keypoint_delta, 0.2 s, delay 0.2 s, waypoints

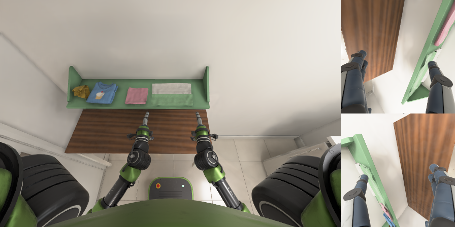R 143 661 319, -4 72 70, -9 69 -72, 126, tips 0 -75 145, 12 74 147, -12 74 147. L -125 662 320, 5 72 69, -8 -69 72, 126, tips 0 75 146, 12 -74 147, -12 -75 147. Base. Camera 1834, 0 85 52, 100 0 0

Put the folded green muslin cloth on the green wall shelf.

done
